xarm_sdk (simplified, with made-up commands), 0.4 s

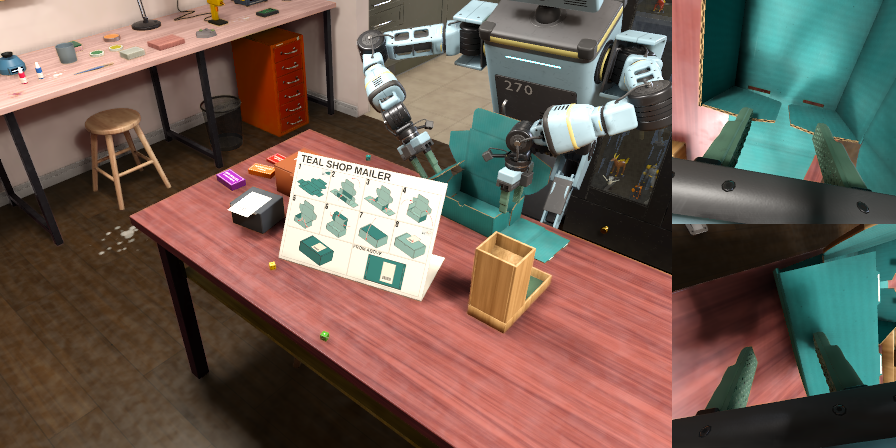R 409 -175 72, 3 66 -75, 11 74 66, 58. L 448 112 89, 2 0 -100, -100 9 -2, 61. Base. Camera 1798 626 1006, -62 -54 -58, -64 77 -3
right.set_servo_cartesian([408.7, -175.4, 72.2, 138.5, -2.6, 174.2])
right.set_gripper_position(445)
left.set_servo_cartesian([448.0, 112.3, 89.0, -178.9, 0.1, -95.3])
left.set_gripper_position(472)
base.move(0.0, 0.0, 0.0)

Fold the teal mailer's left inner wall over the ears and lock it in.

right.set_servo_cartesian([406.8, -118.2, 87.9, 150.0, -6.8, 174.6])
right.set_gripper_position(368)
left.set_servo_cartesian([449.3, 113.7, 78.6, -179.7, 0.1, -95.2])
left.set_gripper_position(476)
base.move(-0.2, 0.2, 0.0)
